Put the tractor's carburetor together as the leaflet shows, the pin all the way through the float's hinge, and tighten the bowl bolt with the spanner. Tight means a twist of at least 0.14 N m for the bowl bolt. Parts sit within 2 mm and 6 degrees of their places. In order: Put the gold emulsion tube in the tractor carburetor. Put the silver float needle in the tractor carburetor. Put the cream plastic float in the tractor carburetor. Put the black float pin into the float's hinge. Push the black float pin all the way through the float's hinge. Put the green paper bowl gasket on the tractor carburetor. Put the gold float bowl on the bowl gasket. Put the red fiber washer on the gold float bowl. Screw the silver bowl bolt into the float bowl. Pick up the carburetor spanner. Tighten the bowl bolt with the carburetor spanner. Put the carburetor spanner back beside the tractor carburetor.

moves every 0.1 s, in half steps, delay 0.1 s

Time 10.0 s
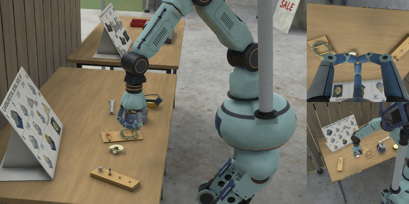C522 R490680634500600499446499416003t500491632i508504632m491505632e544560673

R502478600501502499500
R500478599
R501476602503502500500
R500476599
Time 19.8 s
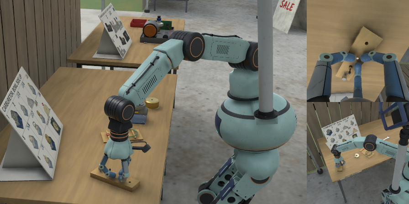C522 R481703584499600500449500414016t500484633i514508632m487508632e535603641

R500504500
R500504500
R500504500
R500506500
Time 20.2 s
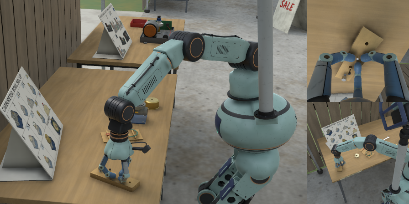C522 R481704584499600500449500414016t500484633i514508632m487508632e535603641

R500506500
R500506500
R500500500
hold
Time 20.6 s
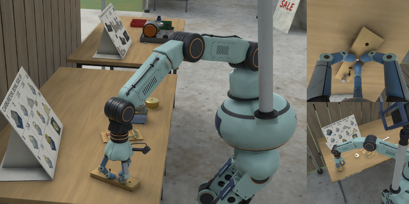C522 R481704584499600500449500414015t500484632i514508632m487508632e535604641

hold
hold
hold
hold
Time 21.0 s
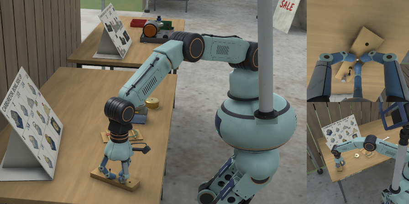C522 R481704584499600500449500414016t500484632i514508632m487508632e535604641

Rt500502500i499499500m502499500
Rt500505500i496498500m504498500
hold
R500502500t500504500i496498500m504498500
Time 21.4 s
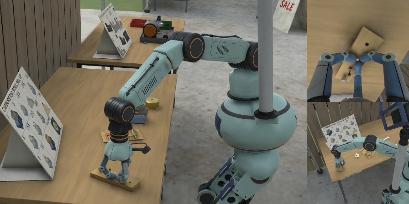C522 R481704584499600500449500414010t500488632i512507632m489506632e535604641

Rt500504500i496498500m504498500
R500504500t500504500i496497500m504498500
Rt500499500i501500500m504497500
R499502499t500500499i500499500m500499500
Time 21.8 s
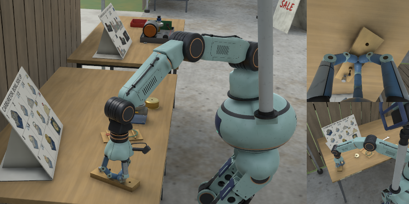C522 R481704584499600500449500414003t500491633i508506633m493504632e535604641

Rt500503498i497497498m502499498
R500502500t500505498i495497497m503499497
hold
Rt500504498m502499498
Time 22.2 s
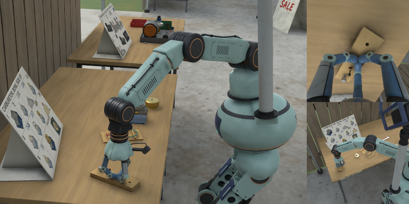C522 R481704584499600500449500414001t500491632i508506632m495503631e535604641

Rt500503498
hold
hold
R500492500
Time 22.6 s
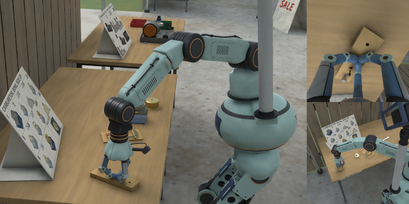C522 R481704584499600500449500414001t500491632i508506632m495503631e535604641

R499482501
R500474508
R501472523
R503466549
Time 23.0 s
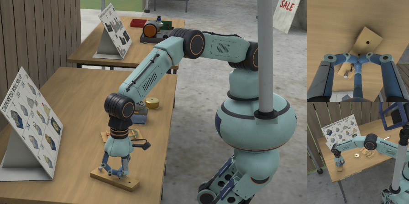C522 R481700585499600500449500414001t500491632i508506632m494503631e535601642

R505466576501502499500
R504468592i497496497m501499499
R505472600
R506474602500502500500
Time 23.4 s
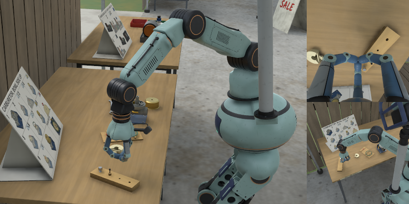C522 R482693602499600500448500415001t500491632i508506632m494503631e535586651

R508476603
R508478600501502499500
R506480602
R506480602501502499500
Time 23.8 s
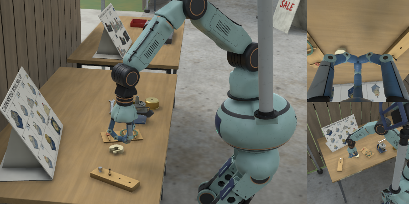C522 R483688625499600499447499415001t500491632i508505632m494503631e537572664

R506480602501502499500
R506478604501502499500
R506478602501502499500
R506480602501502499500
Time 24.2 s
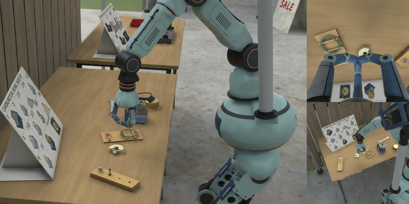C522 R484684647499600499446499416001t500491632i508505632m494503631e539562677

R506480602501502499500
R506480602
R506478602503502500500
R506480602503502500500
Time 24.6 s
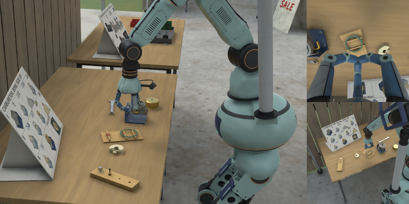C522 R485679670500600499444499417001t500491632i508505632m494503631e543556689

R505480603501502499500
R506482604501502499500i496495497m501500500
R506484602
R506490602501502499500
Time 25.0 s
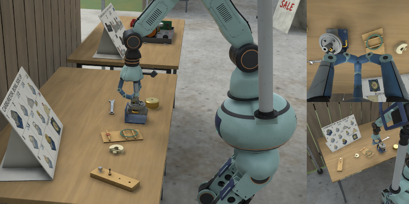C522 R486675693500600499443499418001t500491632i508505632m494504632e547551699

R505498595
R504510572501502501500
R503518547501502501500
R502514521
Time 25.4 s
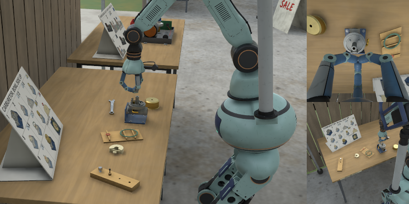C522 R487676711500600499442499418001t500491632i508505632m494504632e549551706

hold
hold
hold
R499514499
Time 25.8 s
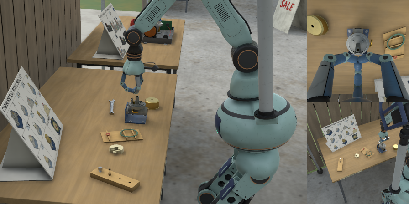C522 R487677713500600500442500419001t500491632i508505632m494504632e548551708

R499528499
R500528500
R500522500
R500516500
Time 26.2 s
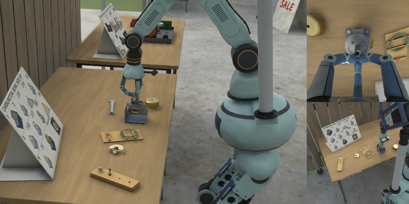C522 R487682712500600500442500419001t500491632i508505632m494504632e545553708

R500512500
hold
R501502499
hold
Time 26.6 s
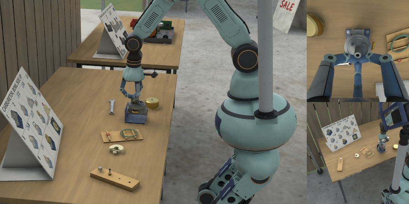C522 R487684712500600500442500419001t500491632i508505632m494504632e543555708

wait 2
R501502501
R501504501
R500504500
R500504500
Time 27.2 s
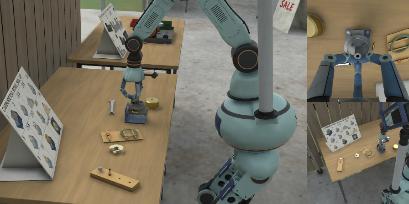C522 R487684712500600500442500419001t500491632i508505632m494504632e543555708

R500504500
R500506500
R500500500
hold
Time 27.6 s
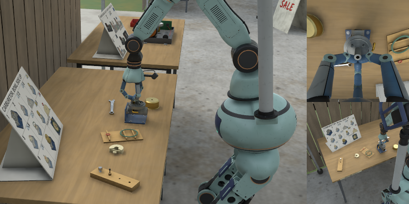C522 R487685712500600500442500419001t500491632i508505632m494504632e543555708

hold
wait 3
Rt500502499i498498498m500499500
Rt500499500i499500500m501500500
Rt500498500i502501500m498501500
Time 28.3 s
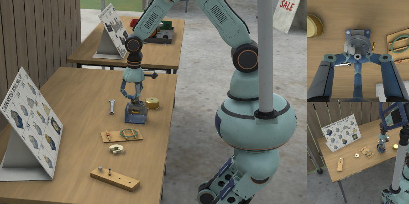C522 R487685712500600500442500419001t500491632i508505632m494504632e543555708

Rt500496500i504502500m496503500
hold
Ri502501500
hold
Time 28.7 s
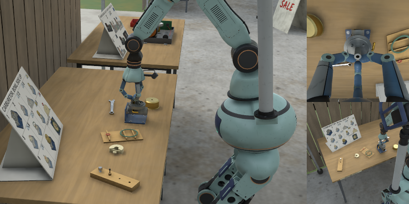C522 R487685712500600500442500419009t500487633i511507632m491506632e543555708

Rm498501500
hold
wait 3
R500490500
R500478500
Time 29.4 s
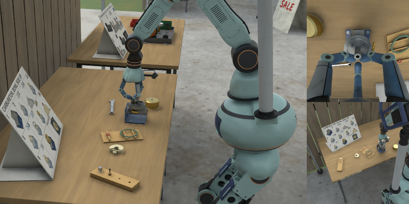C522 R487685712500600500442500419011t500486633i512507632m488507632e543555708

R500470500500498500500
R500468500500494500500
R500474500500484500500
R500482500501472499500
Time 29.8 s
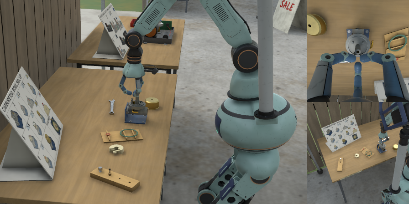C522 R487679712499600500444500417011t500486633i512507632m488507632e546552708

R500486500501466499500
R500488500500466500500
R500488500500466500500
R500488500500466500500
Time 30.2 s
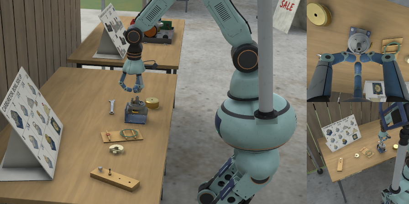C522 R487675712500600500465500407011t500486633i512507632m488507632e549551707

R499488501500466500500
R499488501499468499500
R500486500499468499500
R500488500500468500500
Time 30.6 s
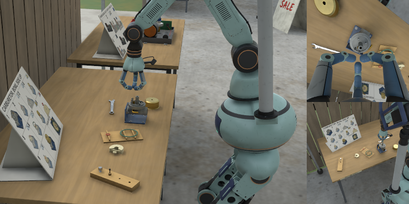C522 R487673713500600500490500401011t500486633i512507632m488507632e550550707

R500488500500468500500
R500488500500470500500
R500494500500482500500
hold
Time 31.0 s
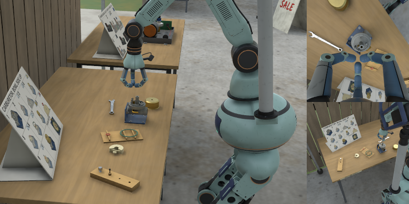C522 R487670713500600500514500401011t500486633i512507632m488507632e552549707

hold
hold
Rt500497503i503501503m497501503
Rt500483512i515509512m485508512
Rt500461516i536521517m464521517
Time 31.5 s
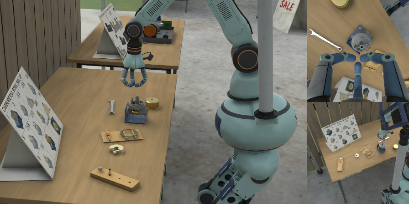C522 R487670712500600500516500401013t500486633i512507633m488507633e552549707

Rt500448511i546527512m454527512
Rt500452502i541523503m459524503
Rt500469497i527515497m473516497
Rt500486497
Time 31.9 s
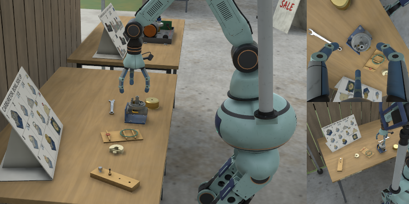C522 R487670713500600500516500401118t500432649i558533650m443533650e552549707

hold
Rm498501499
R498498484t500513500i491495499m509494499
R494494459t500515500
